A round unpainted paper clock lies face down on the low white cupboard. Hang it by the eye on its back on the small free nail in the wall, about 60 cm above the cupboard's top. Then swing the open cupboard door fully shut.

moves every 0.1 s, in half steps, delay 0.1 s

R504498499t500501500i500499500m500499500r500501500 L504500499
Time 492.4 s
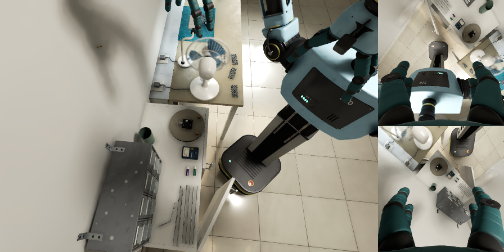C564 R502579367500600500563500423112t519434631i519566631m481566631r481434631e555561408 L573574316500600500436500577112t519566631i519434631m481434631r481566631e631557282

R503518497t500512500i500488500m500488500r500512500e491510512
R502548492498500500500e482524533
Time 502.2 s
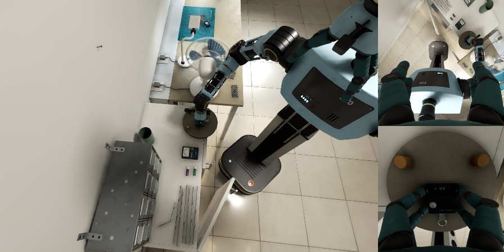C564 R518754377501600500510500600055t519466631i519537631m481535631r481469631e567669428 L573574316500600500436500577112t519566631i519434631m481434631r481566631e631557282

Rt500510499i500485498m500484497r500515497
R502498499t500503500i500495500m500494500r500505500
R502498499500502500500t500499500i500501500m500501500r500499500
Rt500497500i500503500m500503500r500497500
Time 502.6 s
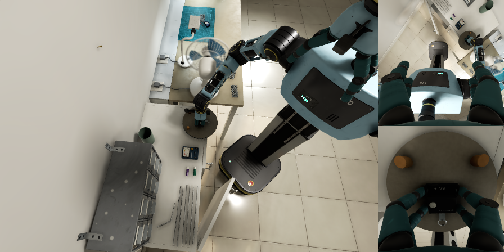C564 R518754377501600500510500600057t519465631i519538631m481536631r481468631e567669427 L573574316500600500436500577112t519566631i519434631m481434631r481566631e631557282

Rt500495500i500505500m500505500r500495500
Rt500487500i500513500m500513500r500484500
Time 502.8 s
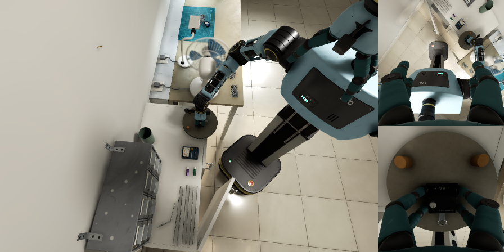C564 R518754377501600500510500599060t519464631i519540631m481538631r481466631e567669427 L573574316500600500436500577112t519566631i519434631m481434631r481566631e631557282

Rt500489500i500510500m500510500r500487500
Rt500493500i500504500m500506500
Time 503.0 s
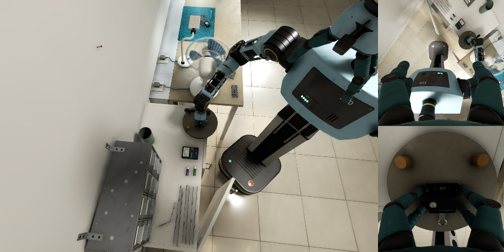C564 R518754377501600500510500599077t519454631i519548631m481546632r481456632e567669427 L573574316500600500436500577112t519566631i519434631m481434631r481566631e631557282

hold
hold
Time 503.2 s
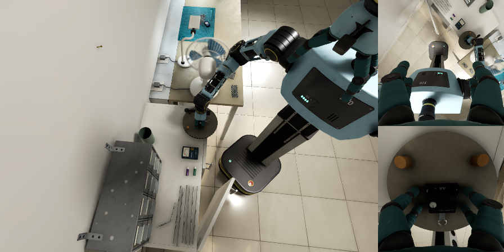C564 R518754377501600500510500599079t519453631i519548631m481547631r481453631e567669427 L573574316500600500436500577112t519566631i519434631m481434631r481566631e631557282

hold
R504486501501498502500
R506472499501496502500
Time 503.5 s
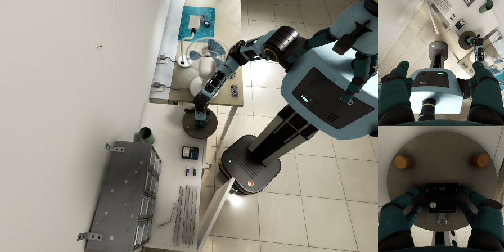C564 R518754377501600500510500599079t519453631i519548631m481547631r481453631e567669427 L573574316500600500436500577112t519566631i519434631m481434631r481566631e631557282

R519456498506484508500
R536446496513468513500t500506500i500495500m500495500r500506500
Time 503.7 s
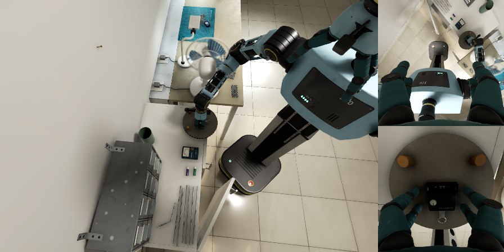C564 R519751377499600501508499600079t519453631i519548631m481547631r481453631e567668429 L573574316500600500436500577112t519566631i519434631m481434631r481566631e631557282

R562446492524446522500t500512500i500489500m500489500r500512500
R583452489530428528500t500512500i500489500m500489500e498464533
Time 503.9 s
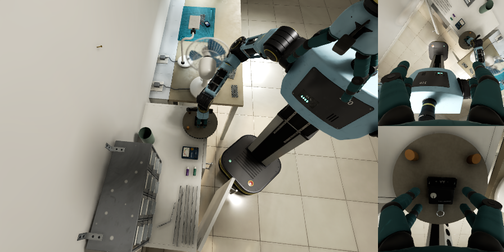C564 R521747377495600504500496600074t519456631i519546631m481545631r481455631e568666430 L573574316500600500436500577112t519566631i519434631m481434631r481566631e631557282

R597462488537416534500t500512500i500489500m500489500r500512500e498472524
R606470488540412538500t500505500i500489500m500490500r500505500e503486513
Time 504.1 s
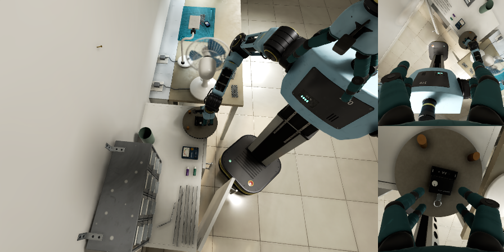C564 R527744376486598511481486597058t519464631i519538631m481538632r481463631e568664433 L573574316500600500436500577112t519566631i519434631m481434631r481566631e631557282

R608486489545414544500t500505500i500495500m500495500r500505500e517510498
R606498488548418550500t500503500i500495500m500495500r500504500
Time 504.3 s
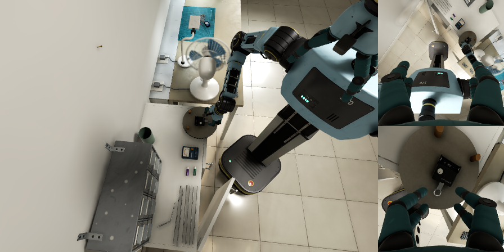C564 R535742376472594517460472587049t519468631i519533632m481533632r481467631e568662435 L573574316500600500436500577112t519566631i519434631m481434631r481566631e631557282

R602512487550424557500t500504499i500495499m500495499r500506499
R595520488553428564500t500501500i500498500m500498500r500503500
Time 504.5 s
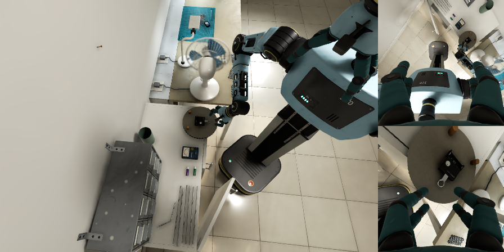C564 R543742375455587522447455572045t519470631i519531632m481531632r481469631e570664434 L573574316500600500436500577112t519566631i519434631m481434631r481566631e631557282

R583530487554432568500
R569538488555436573500
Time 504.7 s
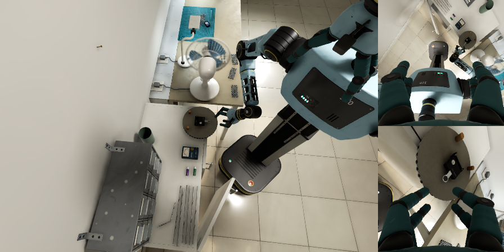C564 R550744375437574523445436553042t519471631i519529631m481529631r481471631e575668431 L573574316500600500436500577112t519566631i519434631m481434631r481566631e631557283

R547546491552442574500
R529550492551450572500
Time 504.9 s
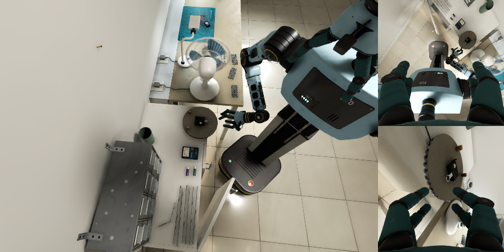C564 R555747374420556521452419533043t519471631i519529631m481529631r481471631e580673426 L573574316500600500436500577112t519566631i519434631m481434631r481566631e631557283

R516542494541460559500
R507532496531472544500
